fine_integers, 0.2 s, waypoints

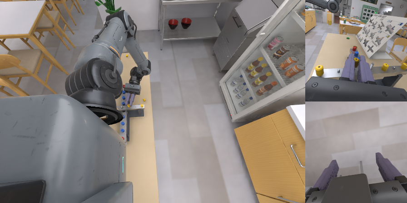R 520 -214 964, 21 0 -98, 0 -100 0, 94. L 51 388 996, -27 -95 -14, -96 27 0, 14. Base. Head 85 65. Camera 165 61 1694, 4 43 -90, 100 -9 0
51968,-21435,96391,-31217,17,-3291,9400,5104,38756,99551,10931,-14444,9421,1388,0,0,0,14840,11285

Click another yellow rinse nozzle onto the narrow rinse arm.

51962,-21444,96392,-31215,17,-3289,9400,5114,38855,98852,10930,-14458,9412,0,-21,2,1,14819,11290
